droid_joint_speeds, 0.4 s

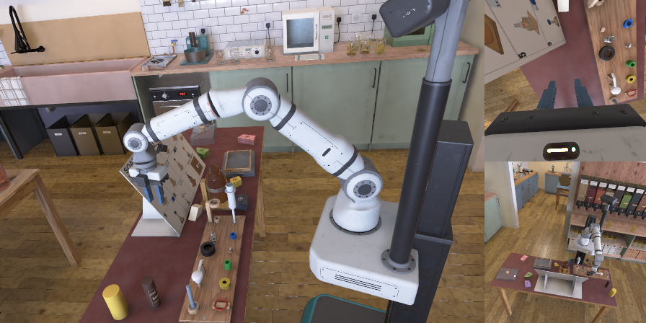R joints -23 40 69 0 71 109, 659 249 221, 0 0 -100, -100 -5 0, 33. Torso joints 526. Base. Camera 2 897 850, 39 -77 -51, -91 -40 -9

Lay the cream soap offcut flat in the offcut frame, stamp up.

[0.03, -0.02, 0.06, 0.00, -0.04, -0.03, 0.57, 0.000, 0.000, 0.000, 0.000]
